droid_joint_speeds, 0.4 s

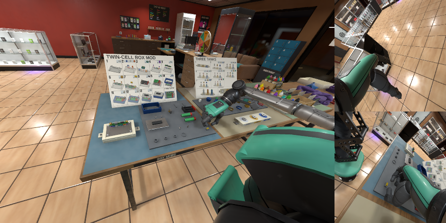R joints 97 113 -95 97 130 -84 -91, 290 -511 28, 2 4 -100, 34 94 5, 10, tips 17 29 106, 18 65 107, 6 43 74, -10 40 66, -21 39 60. L joints 109 68 -60 106 69 -112 58, 477 359 298, 0 0 -100, -85 -53 0, 96, tips 15 12 123, 21 -106 124, 4 -106 125, -13 -107 122, -28 -104 102. Torso joints 232. Base. Head -40 30. Camera 130 -59 399, 59 -56 -59, -64 -76 9

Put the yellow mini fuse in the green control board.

[-0.02, 0.00, -0.07, 0.05, 0.00, 0.10, -0.02, 0.92, 0.000, 0.005, 0.000, 0.001, -0.005, 0.000, 0.000, 0.000, 0.000, 0.000, 0.000, -0.003, 0.000, 0.000, -0.003, 0.00, 0.00, 0.00, 0.00, 0.00, 0.00, 0.00, 0.00, 0.000, 0.000, 0.000, 0.000, 0.000, 0.000, 0.000, 0.000, 0.000, 0.000, 0.000, 0.000, 0.000, 0.000, 0.000, 0.000, 0.000, 0.000, 0.000, 0.00, 0.00]
